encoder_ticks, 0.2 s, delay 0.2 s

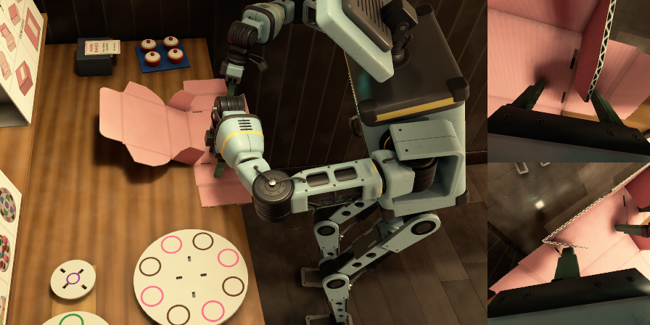R joints 87 58 -66 117 84 -76 65, 464 -208 962, 16 36 -92, 13 92 38, 0. L joints 100 14 -86 91 70 -90 85, 505 15 916, 15 2 -99, -15 99 0, 89. Torso joints 448. Base. Camera 533 1065 2092, -7 -66 -74, -100 3 7
3039,2705,1301,3381,3007,1184,2788,0,3188,2205,1069,3079,2848,1019,3011,89,448,0,0,2048

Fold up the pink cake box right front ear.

3021,2700,1263,3456,2948,1215,2873,0,3180,2204,1062,3075,2841,1029,3009,89,447,0,0,2048
